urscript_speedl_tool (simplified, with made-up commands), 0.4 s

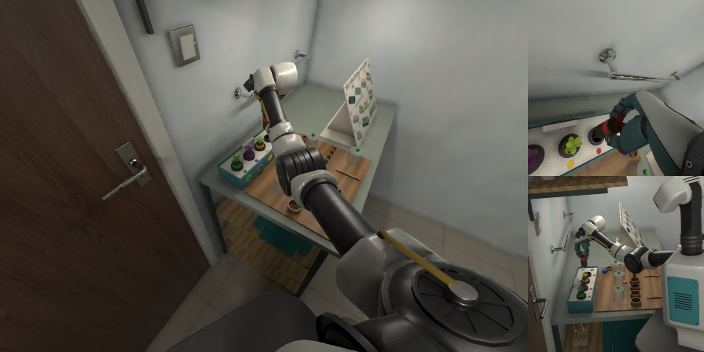R 22 437 717, -1 100 4, -22 -4 97, 26, tips 15 24 124, 24 66 125, 7 65 126, -10 43 56, -22 41 51. Base. Head -28 45. Camera 623, 1 74 67, 100 -2 0

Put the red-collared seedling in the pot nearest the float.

speedl(in_tool([0.013, -0.002, -0.006, 0.00, 0.00, 0.00]), a=5)
rq_move(226)
set_thumb([0.000, 0.005, 0.000])
set_index([0.000, 0.000, 0.000])
set_middle([0.000, 0.000, 0.000])
set_ring([0.000, 0.000, 0.000])
set_little([0.000, 0.000, 0.000])
set_base([0.004, -0.053, -0.007])
set_head([0.00, 0.00])
